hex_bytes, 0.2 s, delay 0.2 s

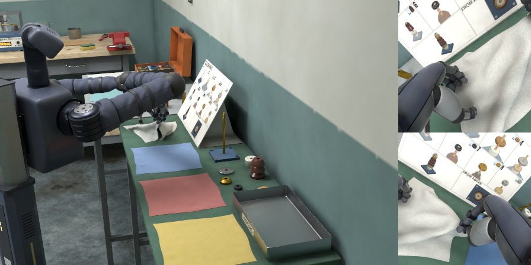R -197 750 2021, 0 99 11, 97 -3 23, 0, tips 11 51 116, 20 38 121, 4 62 124, -12 47 122, -28 49 110. L -242 825 2169, 3 100 -7, -97 2 -23, 52, tips 15 -13 124, 21 -80 125, 4 -81 125, -12 -81 122, -27 -83 109. Base. Camera 843, -1 37 93, 100 2 0

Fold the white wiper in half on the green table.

800800800800800800FFF8008008008008008008008008008008008008008008007F97FF82A80080080073C800800800800800800800800800800800800800800800800800800
